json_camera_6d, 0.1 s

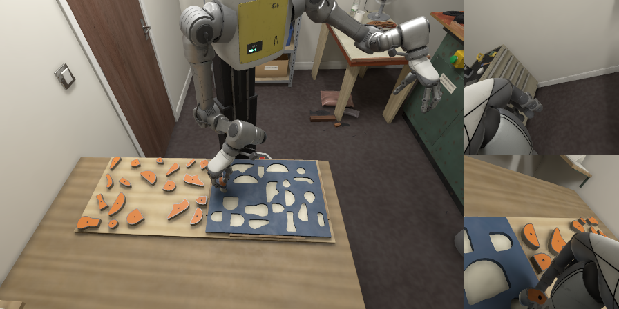R -42 113 949, 5 65 75, -85 43 -31, 6, tips 16 34 134, 17 66 135, 7 48 68, -11 47 60. L 654 -200 887, 5 65 76, -51 -63 58, 104, tips 9 10 133, 25 -112 135, 6 -113 135, -11 -113 131. Base. Camera 1737, -6 -65 -75
{"right": {"position": [-0.042, 0.113, 0.949], "rotation": [0.528, 0.623, -0.577, -0.848, 0.429, -0.312], "gripper": 0.006, "thumb": [0.016, 0.034, 0.134], "index": [0.017, 0.066, 0.135], "middle": [0.007, 0.048, 0.068], "ring": [-0.011, 0.047, 0.060]}, "left": {"position": [0.654, -0.200, 0.887], "rotation": [-0.858, 0.417, -0.301, -0.512, -0.632, 0.582], "gripper": 0.104, "thumb": [0.009, 0.010, 0.133], "index": [0.025, -0.112, 0.135], "middle": [0.006, -0.113, 0.135], "ring": [-0.011, -0.113, 0.131]}, "base": [0.000, 0.000, 0.000]}

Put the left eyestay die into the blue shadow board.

{"right": {"position": [-0.037, 0.119, 0.957], "rotation": [0.498, 0.639, -0.587, -0.866, 0.407, -0.292], "gripper": 0.000, "thumb": [0.016, 0.043, 0.132], "index": [0.018, 0.058, 0.133], "middle": [0.007, 0.048, 0.068], "ring": [-0.011, 0.047, 0.060]}, "left": {"position": [0.653, -0.200, 0.887], "rotation": [-0.858, 0.417, -0.300, -0.511, -0.631, 0.583], "gripper": 0.104, "thumb": [0.009, 0.010, 0.133], "index": [0.025, -0.112, 0.135], "middle": [0.006, -0.113, 0.135], "ring": [-0.011, -0.113, 0.131]}, "base": [0.000, 0.000, 0.000]}
